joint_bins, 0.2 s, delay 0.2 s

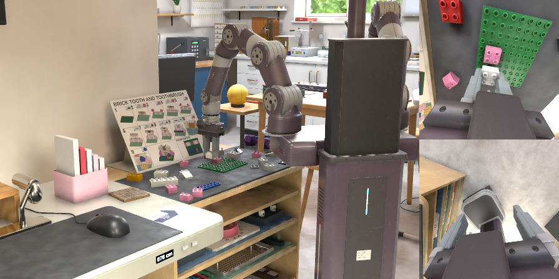R joints 10 -2 34 122 0 25 9, 313 -232 856, -1 0 -100, -33 -95 0, 94. L joints 30 26 30 98 -1 25 -76, 383 374 782, 0 1 -100, -73 -68 0, 30. Torso joints 613. Base. Camera -1666 718 1319, 96 -16 -23, -16 -99 0

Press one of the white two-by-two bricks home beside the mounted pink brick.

128 128 128 128 128 128 128 255 128 130 129 127 128 126 128 56 128 128 128 128
